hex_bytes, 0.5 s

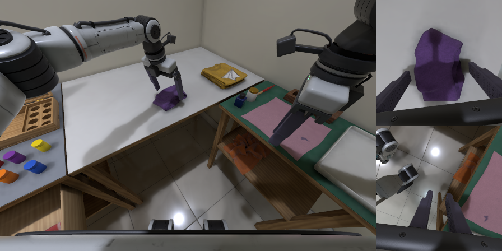R 231 271 193, 0 100 0, 64 0 76, 29. L -91 360 509, 11 98 19, 85 0 -52, 127. Base. Head 0 50. Camera 1168, 0 77 64, 100 0 0

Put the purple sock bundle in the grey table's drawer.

800800800800800800C677A87FA989800800800020800800800800800
